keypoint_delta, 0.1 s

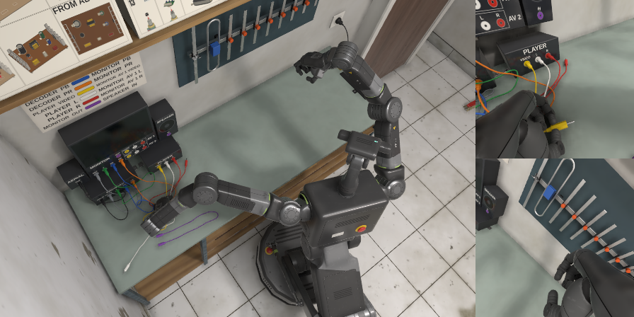R 322 1076 889, 0 100 0, -71 0 70, 8, tips 18 31 106, 18 64 108, 7 43 74, -10 40 66, -22 39 60. L -188 1603 539, 47 87 16, 31 0 -95, 0, tips 18 -35 106, 20 -56 107, 6 -44 70, -10 -40 62, -21 -40 56. Base. Camera 1604, 6 89 45, 100 -6 0

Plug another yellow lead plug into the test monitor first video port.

R501500500502499497496499503t500500500i500500500m500500500r500500500l500500500 L517485505502500496499500505t501491496i501508495m500500497r500500497l500500499 B500500500
